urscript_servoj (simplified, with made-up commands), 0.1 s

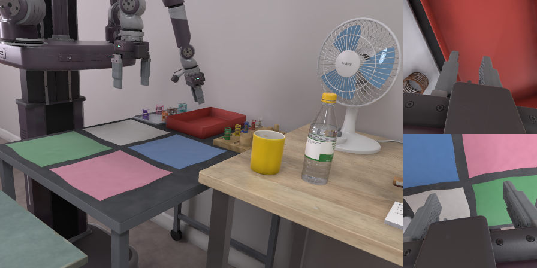R joints -31 25 10 118 0 26 31, 350 -12 245, 0 0 -100, 0 -100 0, 94. L joints 61 -4 93 73 -13 -1 13, 223 484 109, 16 28 -95, 88 -48 1, 33. Torso joints 820. Base. Camera 1158 -701 421, -58 76 -30, 78 62 7
right: servoj([-0.5463, 0.4409, 0.1766, 2.0659, -0.0013, 0.4604, 0.5471])
right: rq_move(0)
left: servoj([1.0694, -0.0695, 1.6307, 1.2715, -0.2199, -0.0235, 0.2238])
left: rq_move(165)
set_torso([0.820])
set_base([0.000, 0.000, 0.0000])

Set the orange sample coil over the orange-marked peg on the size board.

right: servoj([-0.5451, 0.4370, 0.1949, 2.0576, -0.0003, 0.4532, 0.5452])
left: servoj([1.0888, -0.1003, 1.6291, 1.3584, 0.0573, -0.0780, -0.0429])
left: rq_move(161)
set_torso([0.822])
set_base([0.000, 0.000, -0.0001])
